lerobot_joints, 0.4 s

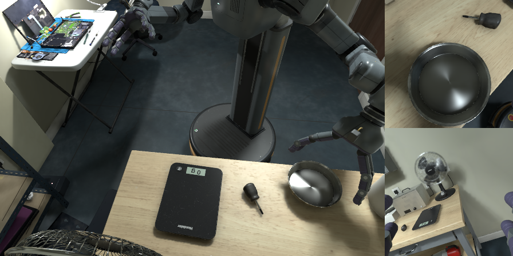R joints -18 31 8 134 -92 42 -114, 535 -85 1121, 65 76 -7, 68 -62 -40, 151, tips 22 -87 176, 22 87 176, -22 87 176, -22 -87 176. L joints -48 27 69 133 73 -82 71, 340 643 962, 55 0 -83, 0 -100 0, 151, tips 22 101 167, 22 -101 168, -22 -101 168, -22 101 168. Torso joints 635. Camera 832 707 1586, -37 -53 -77, -79 61 -3
{"right_j1.pos": -17.9, "right_j2.pos": 30.6, "right_j3.pos": 7.7, "right_j4.pos": 133.7, "right_j5.pos": -92.0, "right_j6.pos": 41.6, "right_j7.pos": -114.0, "right_grip.pos": 100, "right_thumb_x.pos": 22.1, "right_thumb_y.pos": -87.4, "right_thumb_z.pos": 176.0, "right_index_x.pos": 22.1, "right_index_y.pos": 87.2, "right_index_z.pos": 176.1, "right_middle_x.pos": -22.1, "right_middle_y.pos": 87.2, "right_middle_z.pos": 176.1, "right_ring_x.pos": -22.1, "right_ring_y.pos": -87.2, "right_ring_z.pos": 176.1, "left_j1.pos": -48.3, "left_j2.pos": 26.6, "left_j3.pos": 68.9, "left_j4.pos": 132.5, "left_j5.pos": 73.0, "left_j6.pos": -82.4, "left_j7.pos": 71.4, "left_grip.pos": 100, "left_thumb_x.pos": 22.1, "left_thumb_y.pos": 100.6, "left_thumb_z.pos": 167.5, "left_index_x.pos": 22.1, "left_index_y.pos": -101.0, "left_index_z.pos": 167.8, "left_middle_x.pos": -22.1, "left_middle_y.pos": -101.0, "left_middle_z.pos": 167.8, "left_ring_x.pos": -22.1, "left_ring_y.pos": 100.9, "left_ring_z.pos": 167.8, "t1.pos": 635.1}

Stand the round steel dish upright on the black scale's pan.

{"right_j1.pos": -18.0, "right_j2.pos": 30.6, "right_j3.pos": 7.7, "right_j4.pos": 133.7, "right_j5.pos": -92.0, "right_j6.pos": 41.5, "right_j7.pos": -114.1, "right_grip.pos": 100, "right_thumb_x.pos": 22.1, "right_thumb_y.pos": -87.4, "right_thumb_z.pos": 176.0, "right_index_x.pos": 22.1, "right_index_y.pos": 87.2, "right_index_z.pos": 176.1, "right_middle_x.pos": -22.1, "right_middle_y.pos": 87.2, "right_middle_z.pos": 176.1, "right_ring_x.pos": -22.1, "right_ring_y.pos": -87.2, "right_ring_z.pos": 176.1, "left_j1.pos": -48.1, "left_j2.pos": 26.7, "left_j3.pos": 62.0, "left_j4.pos": 130.0, "left_j5.pos": 68.4, "left_j6.pos": -76.6, "left_j7.pos": 70.9, "left_grip.pos": 100, "left_thumb_x.pos": 22.1, "left_thumb_y.pos": 100.4, "left_thumb_z.pos": 167.3, "left_index_x.pos": 22.1, "left_index_y.pos": -100.2, "left_index_z.pos": 167.6, "left_middle_x.pos": -22.1, "left_middle_y.pos": -100.2, "left_middle_z.pos": 167.6, "left_ring_x.pos": -22.1, "left_ring_y.pos": 100.2, "left_ring_z.pos": 167.7, "t1.pos": 635.2}
